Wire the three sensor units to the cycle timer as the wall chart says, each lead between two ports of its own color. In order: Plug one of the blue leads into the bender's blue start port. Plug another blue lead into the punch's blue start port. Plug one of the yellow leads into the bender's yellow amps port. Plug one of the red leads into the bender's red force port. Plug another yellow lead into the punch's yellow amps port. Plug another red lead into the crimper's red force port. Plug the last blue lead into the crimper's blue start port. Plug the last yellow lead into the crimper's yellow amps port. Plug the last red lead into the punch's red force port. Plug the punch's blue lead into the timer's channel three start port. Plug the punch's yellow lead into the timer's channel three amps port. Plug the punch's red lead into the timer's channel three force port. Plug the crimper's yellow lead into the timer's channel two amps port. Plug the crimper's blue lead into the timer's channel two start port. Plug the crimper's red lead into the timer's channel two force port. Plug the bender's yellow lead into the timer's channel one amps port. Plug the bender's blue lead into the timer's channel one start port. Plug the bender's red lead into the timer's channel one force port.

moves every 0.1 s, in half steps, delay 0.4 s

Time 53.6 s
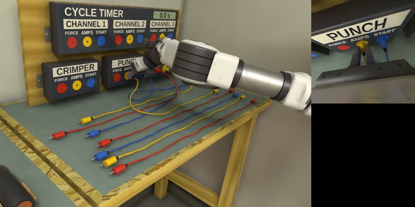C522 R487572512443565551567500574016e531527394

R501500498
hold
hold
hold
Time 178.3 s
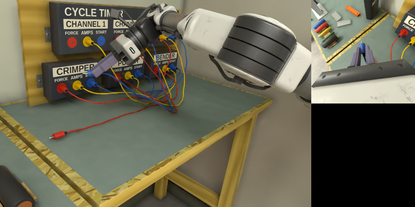C522 R470543418427565479472500596015e546510347

R507476580502538501500
R510486589501538498500
R511492594501538498500
R512496598500538500500
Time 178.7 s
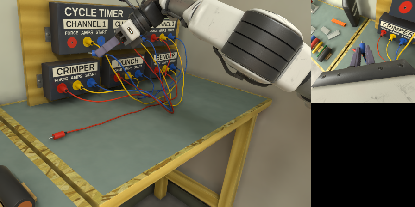C522 R470532430423564500501501600015e547509346

R512496601500538500500
R512496601500538500500
R509500596502538501500
R497514585502536501500
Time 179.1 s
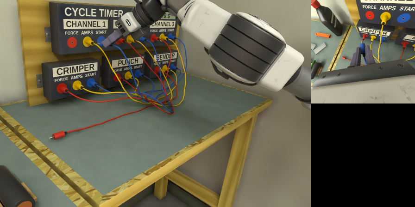C522 R472529449427565522529500596015e543510352

R482524572500534500500
R471524554500526500500
R471516536500514500500
R480508520500506500500
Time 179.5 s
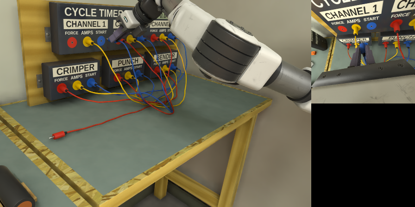C522 R475529470435564541554500584015e538514362

R489502509
R495500503
hold
hold
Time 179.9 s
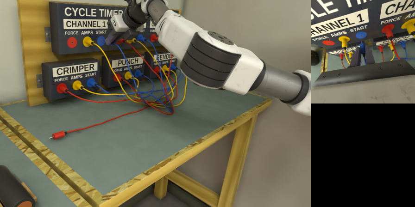C522 R469533481443565551567500574015e534520370

hold
R495500506
R489502512
R487502515
R487500512
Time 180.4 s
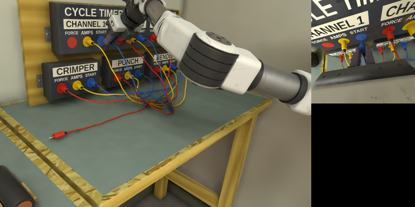C522 R468533482443565551567500574015e534520371

R484500515502500501500
R480500520
R479500518502500501500
R481500518503500503500
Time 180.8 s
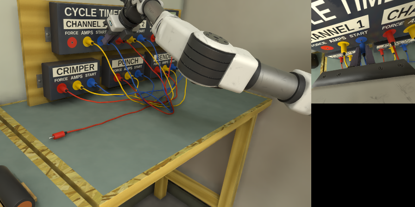C522 R466534484443565551567500574015e533520374

R485500514
hold
R495500506
R502500501502500501500
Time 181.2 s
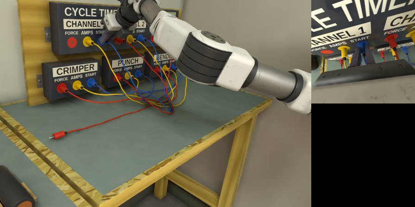C522 R463533486444565551567500574015e533521378

R503500500
hold
hold
R502500501500502500511
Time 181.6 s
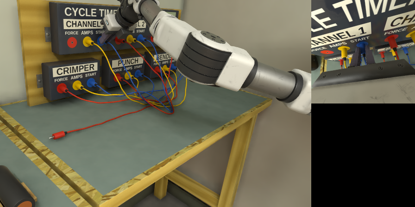C522 R463534486443564551567500574015e533521378

hold
hold
R503500500500500500500
hold
hold
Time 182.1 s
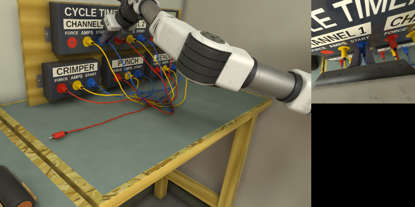C522 R463534486443564551567500574015e533521378

R507494492500500500516
R523482480
R533470457500496500500
R531464431500488500500
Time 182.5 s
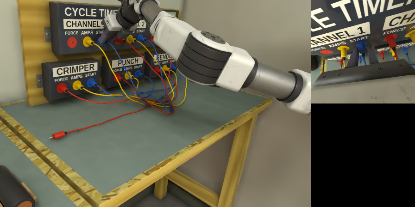C522 R463533486443564551567500574026e533521378

R513474413500478500500
R487490406500470500500
R470502404500464500500
R462508403500462500500
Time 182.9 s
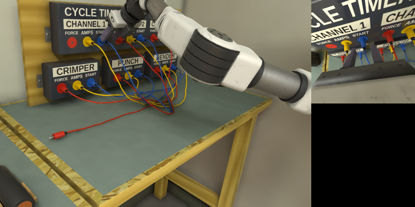C522 R468529480442564550565500576042e534519372

R462508403501462498500
R465508403498462499500
R465508403498460499500
R465508406500460500500
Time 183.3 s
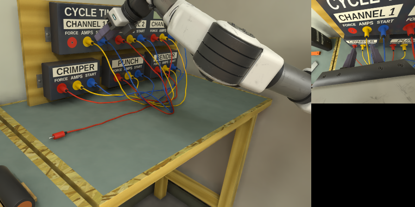C522 R465527459432564535546500589042e539514360

R468510409500462500500
R470516413499462502500
R473524421499462502500
R477534429500462500500
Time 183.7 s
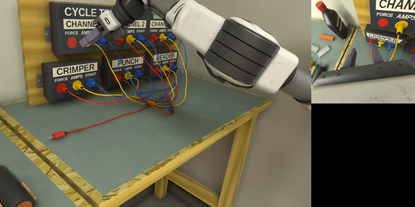C522 R458529439425564514519500598042e542512353

R480542438500462500500
R485552447498462499500
R490562457498462499500
R495570466499462502500
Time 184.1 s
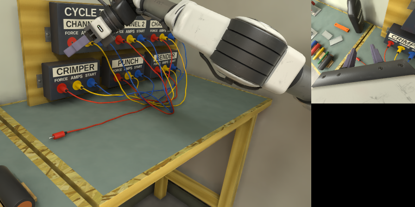C522 R451534421424564493490500600042e544512350

R498580475499462502500
R502588483500464500500
R503592487500464500500
R505592488499462502500
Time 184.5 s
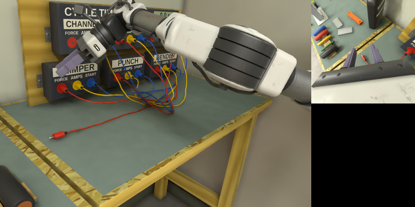C522 R448546410429565472463500593042e542515352

R505582491499468502500
R504564495500476500500
R503540497500486500500
R501522498
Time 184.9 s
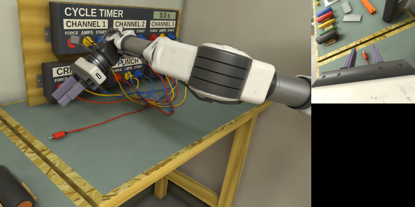C522 R448565406439564453438499579042e537523359

R500510500
hold
R500500500
hold
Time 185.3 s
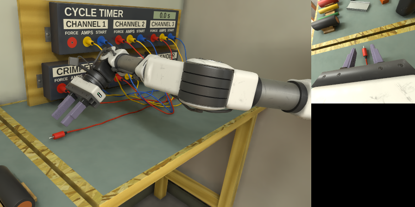C522 R449577405447564444427499568042e533531366

hold
R498514499500498500486
R498528496500498497500
R500536497500498497500
R500532497
R500526500
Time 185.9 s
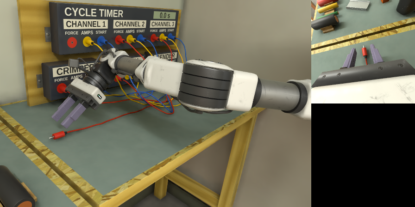C522 R449578405447564444427499568042e533531366

R500522500
R500514500
R500504500
R500502500500500500472
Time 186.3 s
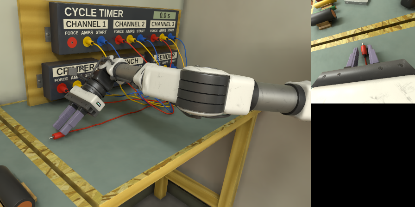C522 R449584404449565443426500567028e533535366

hold
hold
hold
hold
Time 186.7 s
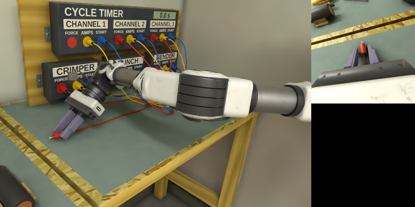C522 R449587404449565443426500567028e532536367

hold
R500498500
R500478500500502500500
R499454502500506500500
R497432503500518500500
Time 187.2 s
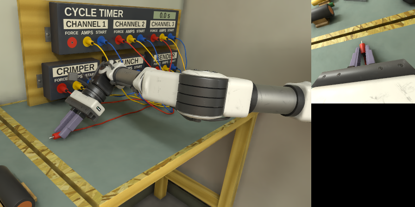C522 R449587404449565444426500567015e532536367

R495422506500530500500
R493418508500534500500
R494418510501536498500
R494418510501538498500
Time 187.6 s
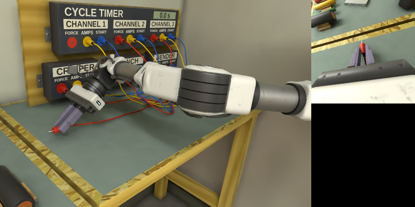C522 R448581404447565445429500570015e533534366

R495420509500538500500
R496424510500536500500
R497426516501536498500
R499432523501536498500
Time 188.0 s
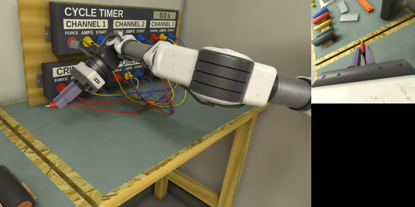C522 R447563406434565461449500586015e537524357

R500438527502536501500
R502444534502536501500
R505450539500536500500
R508458549500536500500
